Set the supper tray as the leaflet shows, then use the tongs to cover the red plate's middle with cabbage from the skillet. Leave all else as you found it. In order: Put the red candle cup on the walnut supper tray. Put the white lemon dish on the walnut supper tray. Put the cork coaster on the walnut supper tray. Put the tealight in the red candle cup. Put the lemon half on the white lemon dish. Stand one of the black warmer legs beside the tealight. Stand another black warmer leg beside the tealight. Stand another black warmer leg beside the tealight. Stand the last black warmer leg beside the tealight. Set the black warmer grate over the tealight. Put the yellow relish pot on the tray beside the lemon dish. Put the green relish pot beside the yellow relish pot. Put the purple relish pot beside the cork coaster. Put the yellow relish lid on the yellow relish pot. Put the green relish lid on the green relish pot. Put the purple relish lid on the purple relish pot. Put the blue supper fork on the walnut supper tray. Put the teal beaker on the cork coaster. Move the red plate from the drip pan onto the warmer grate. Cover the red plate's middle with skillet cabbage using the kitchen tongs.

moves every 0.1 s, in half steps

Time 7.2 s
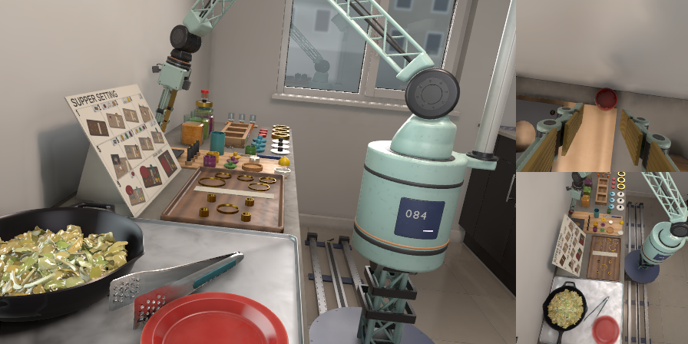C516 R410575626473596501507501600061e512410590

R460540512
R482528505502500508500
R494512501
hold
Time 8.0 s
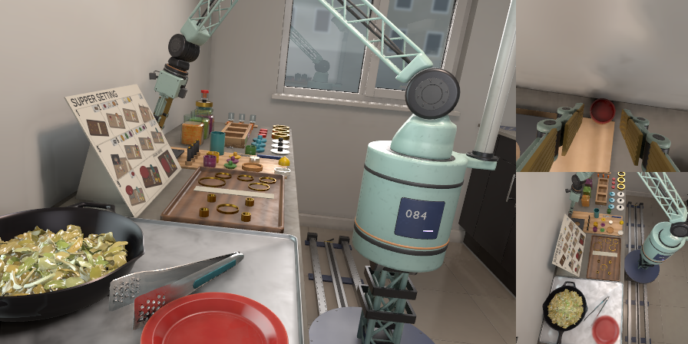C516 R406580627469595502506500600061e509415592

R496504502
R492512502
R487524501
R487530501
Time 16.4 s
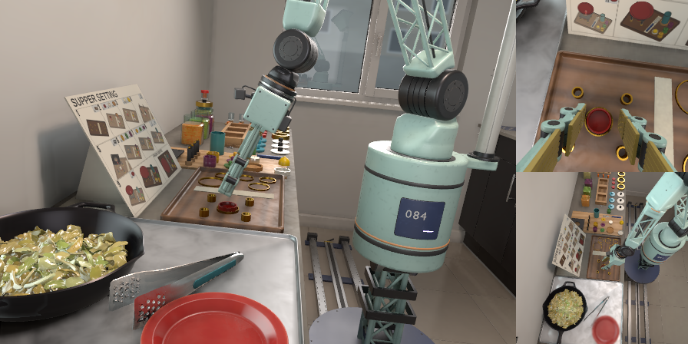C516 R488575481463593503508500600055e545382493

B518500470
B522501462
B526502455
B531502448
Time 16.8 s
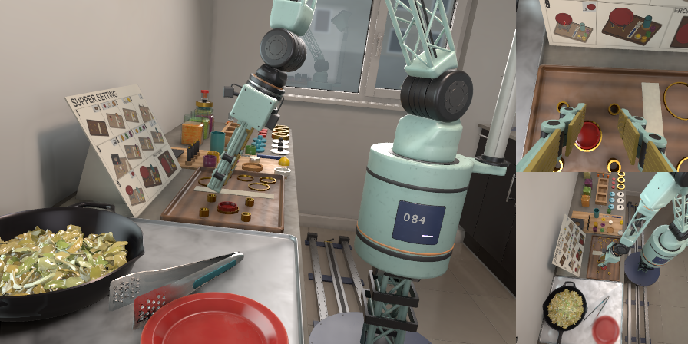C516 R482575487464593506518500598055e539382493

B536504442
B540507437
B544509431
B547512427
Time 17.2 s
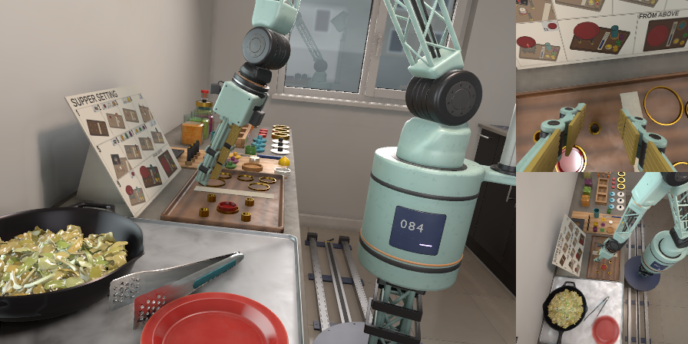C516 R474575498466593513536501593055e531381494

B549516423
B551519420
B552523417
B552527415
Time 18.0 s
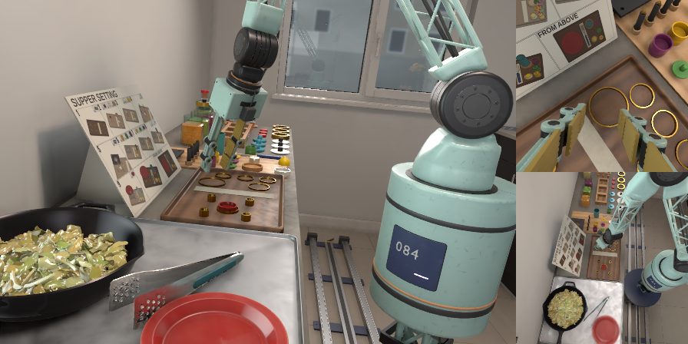C516 R478575524476593527576501565055e527381493

B539539419
B534540422
B529539426
B526537430
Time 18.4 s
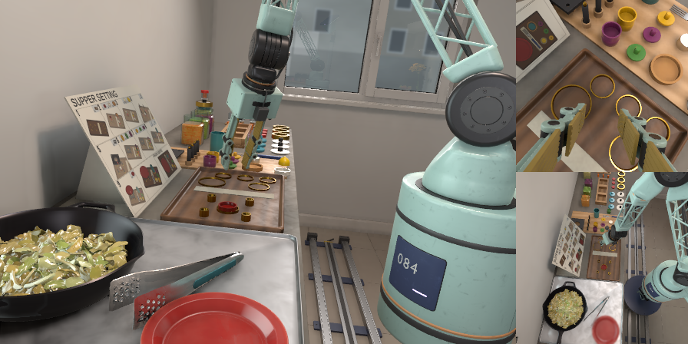C516 R492575533483593532589501546055e533381492

B522535435
B517533441
B513529447
B511525453
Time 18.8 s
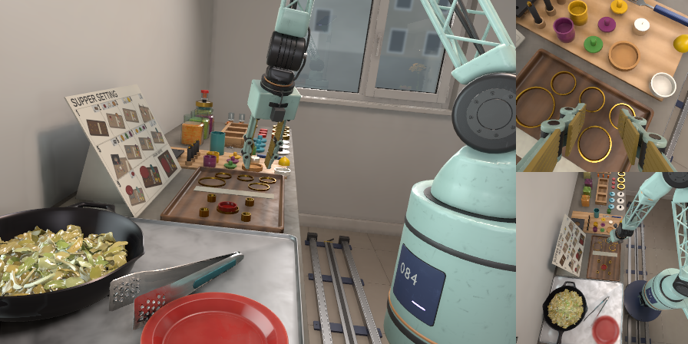C516 R508574539489593535596501530055e540382491

B508521461
B506517468
B504513476
B502509483
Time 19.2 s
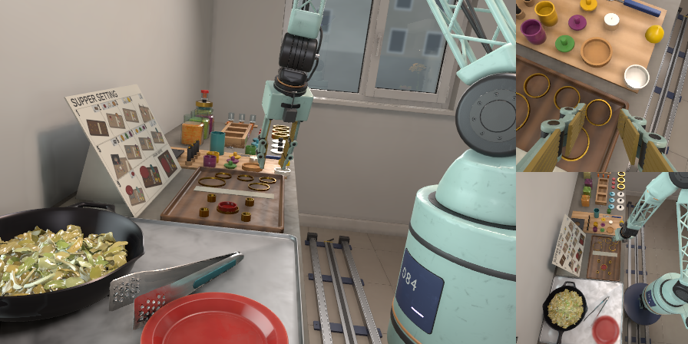C516 R518575541492593536598501520055e546382490

B501505491
hold
hold
R501500503499500502513
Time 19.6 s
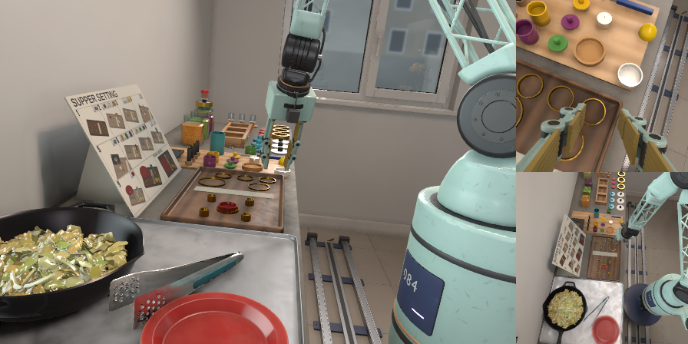C516 R520575542493593536598500518055e546382490

R502500511495502504500
R507498522490504508500
R508498535485504511500
R512498542480504511500
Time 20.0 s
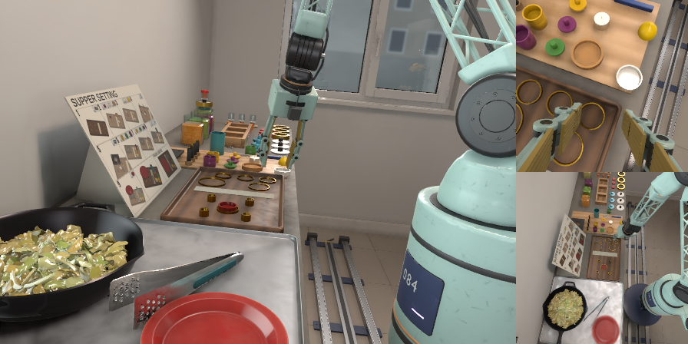C516 R521575546489595530599506516068e552381494

R513500548479504510500
R512502552478502507500
R514504553477500501500
R514506553479498495500
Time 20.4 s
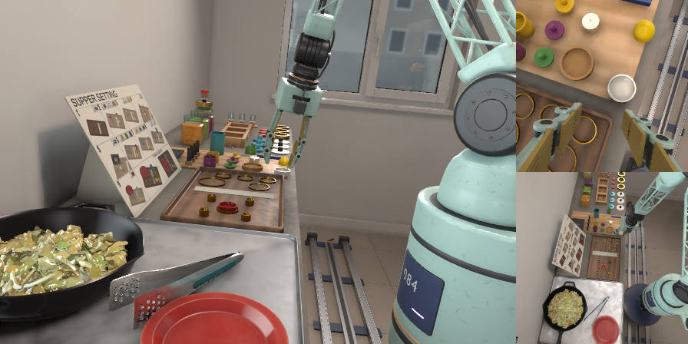C516 R524576556485598515598513513068e560384505

R516510555481494489500
R519518554483494486500
R512516540489494485500
R510514531493494485500
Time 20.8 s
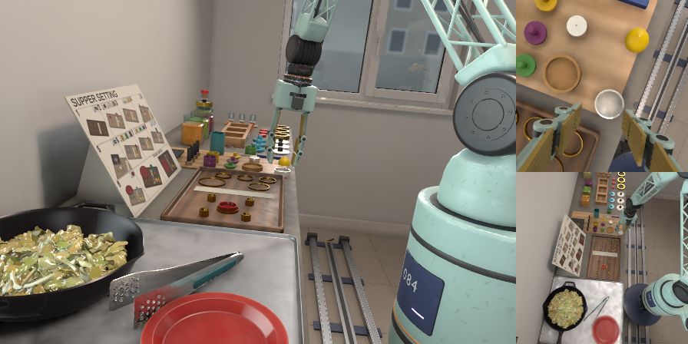C516 R527578566494600501599506515068e560391515

R506510523498494489500
R504506515498496492500
hold
hold
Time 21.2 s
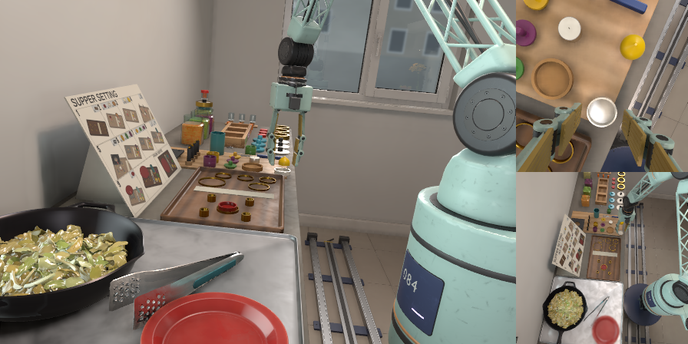C516 R528580570500600498598500518068e558394518

R498500499503500499500
hold
R500500500
R500502500
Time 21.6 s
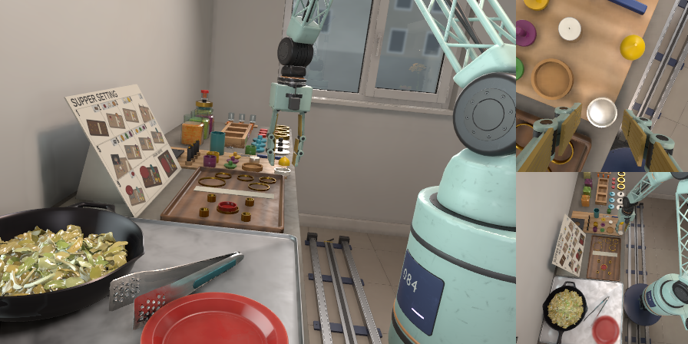C516 R528580570500600500598500518068e558394518

R500512500
R498522499
R498526499
R501526498
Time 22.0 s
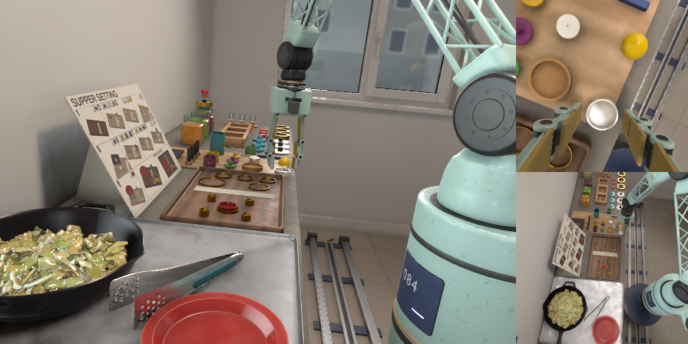C516 R528583570500600500598500518068e557396520

R500516500
R500506500
hold
R500500500500500500480
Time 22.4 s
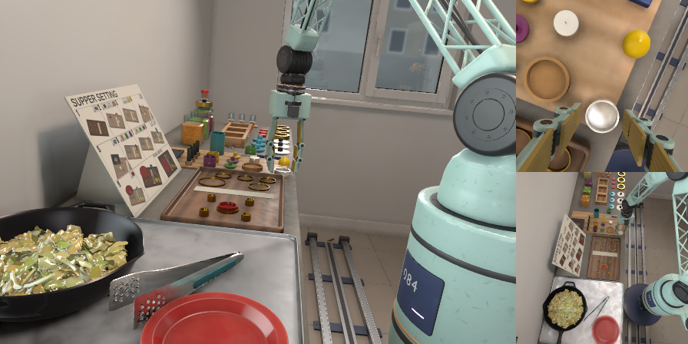C516 R528586570500600500598500518068e556397521

hold
hold
hold
hold
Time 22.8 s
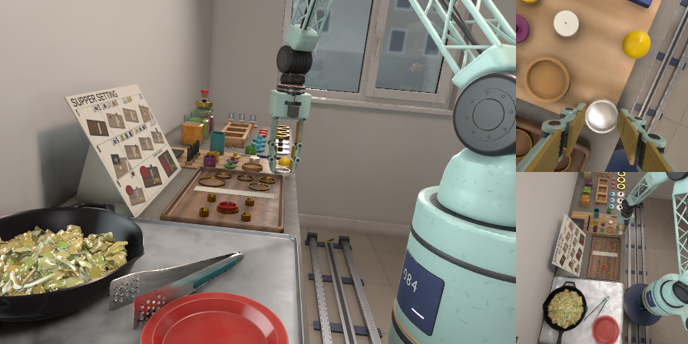C516 R528585570500600500598500518053e556397521

hold
R500498500
R500490500500500500494
R498478496
R493464483
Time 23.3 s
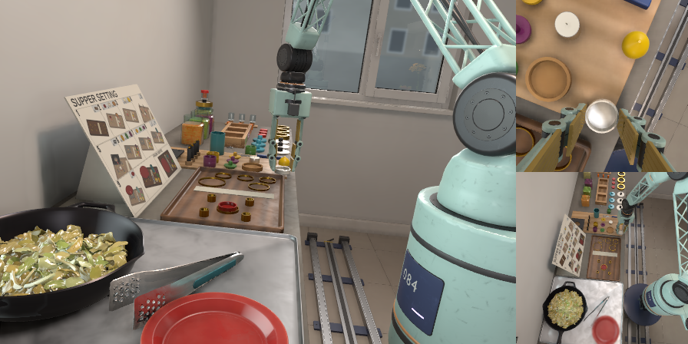C516 R528583569500600500598500518052e557396519

R483456464
R470460438
R459472418
R456486406
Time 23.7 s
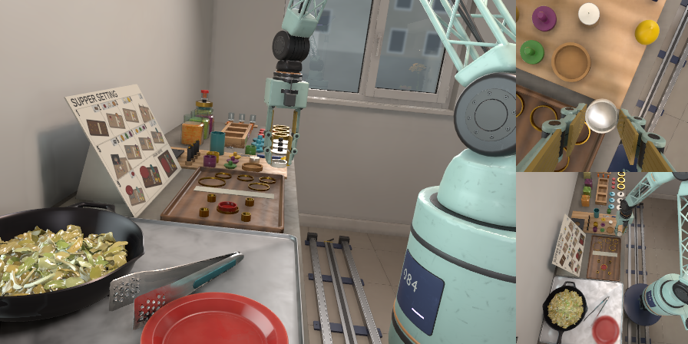C516 R522575557500600501598500518052e555388508

R454496405
R454504405
R454510408
R462518421
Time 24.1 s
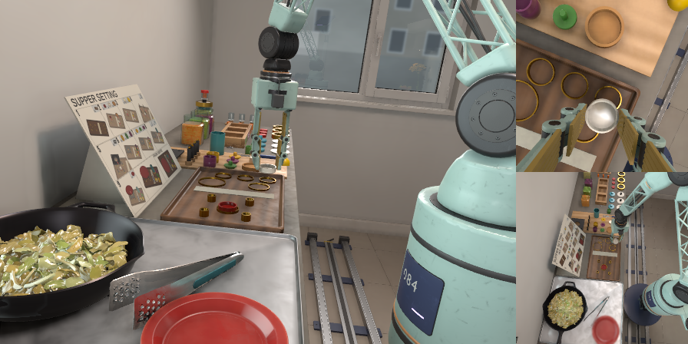C516 R512576537501600501598499518052e546385497

R472526439
R483528464
R491524484
R498514496
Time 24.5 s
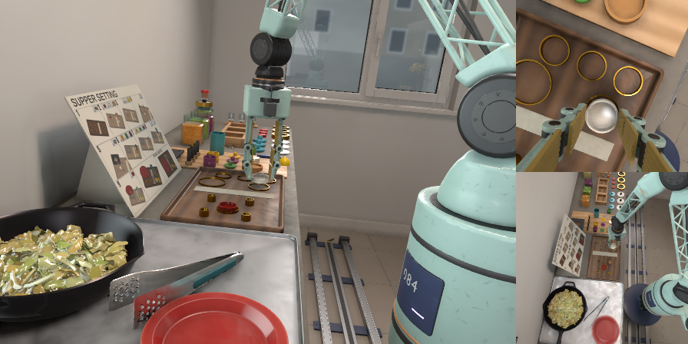C516 R508581528501600500598499518052e540388495

hold
hold
hold
R500508500
